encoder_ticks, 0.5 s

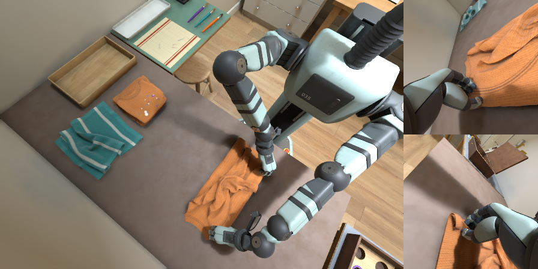R joints 113 15 42 128 11 29 -59, 361 15 794, 2 4 -100, 50 87 4, 8, tips 13 29 104, 18 50 105, 3 50 105, -10 46 102. L joints 83 -8 45 12 16 -47 -80, 677 5 795, 1 -3 -100, -51 86 -3, 21, tips 14 -22 105, 18 -55 105, 3 -56 105, -11 -56 102. Torso joints 665. Base. Camera 702 -131 1616, -33 -18 -93, -61 79 7
3331,2223,2522,3506,2168,2376,1372,8,13,29,104,18,50,105,3,50,105,-10,46,102,2994,1955,2565,2188,2235,1512,1135,21,14,-22,105,18,-55,105,3,-56,105,-11,-56,102,665,0,0,2048

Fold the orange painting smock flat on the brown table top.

3334,2224,2521,3509,2172,2371,1375,12,13,27,104,18,52,105,3,52,105,-10,50,102,2984,1954,2530,2182,2183,1505,1186,20,12,-24,105,18,-57,106,3,-57,106,-11,-57,102,664,0,0,2048
